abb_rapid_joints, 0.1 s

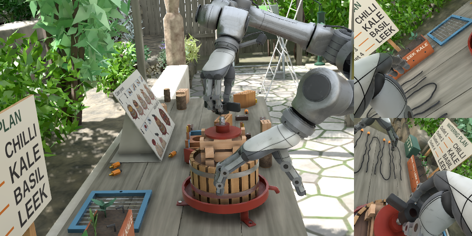R joints 106 46 -81 94 -85 56 -151, 582 60 291, 0 0 -100, 70 71 0, 27, tips 15 28 134, 26 72 135, 6 71 135, -12 47 60. L joints 83 99 -87 127 74 -43 42, 587 389 203, 3 -1 -100, -96 27 -3, 104, tips 7 27 126, 25 -129 125, 7 -129 125, -12 -129 121. Torso joints 659. Base. Camera 833 1143 602, -11 -95 -29, -99 14 -7
T_ROB_R: MoveAbsJ [106.5,46.0,-81.3,93.8,-84.8,55.6,-151.1], vmax, fine, tool0;
T_ROB_R: g_MoveTo 27.4;
T_ROB_R: Set_thumb [14.9,28.0,133.6];
T_ROB_R: Set_index [25.5,72.1,135.3];
T_ROB_R: Set_middle [6.5,71.1,134.9];
T_ROB_R: Set_ring [-11.6,47.0,60.1];
T_ROB_L: MoveAbsJ [83.1,99.1,-87.1,127.1,73.7,-42.7,41.7], vmax, fine, tool0;
T_ROB_L: g_MoveTo 103.7;
T_ROB_L: Set_thumb [6.8,26.6,125.6];
T_ROB_L: Set_index [25.2,-128.8,124.6];
T_ROB_L: Set_middle [6.5,-128.5,125.3];
T_ROB_L: Set_ring [-11.6,-129.2,121.1];
Set_torso [658.7];
Set_base [0.0,0.0,0.0];

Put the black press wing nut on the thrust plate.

T_ROB_R: MoveAbsJ [106.3,45.8,-81.4,93.8,-85.0,55.4,-150.9], vmax, fine, tool0;
T_ROB_R: g_MoveTo 12.5;
T_ROB_R: Set_thumb [16.9,61.0,121.6];
T_ROB_R: Set_index [23.3,53.4,129.2];
T_ROB_R: Set_middle [5.8,55.6,128.5];
T_ROB_R: Set_ring [-11.1,46.3,60.5];
T_ROB_L: Set_thumb [7.2,25.9,125.9];
T_ROB_L: Set_middle [6.5,-128.5,125.6];
T_ROB_L: Set_ring [-11.4,-130.1,121.1];
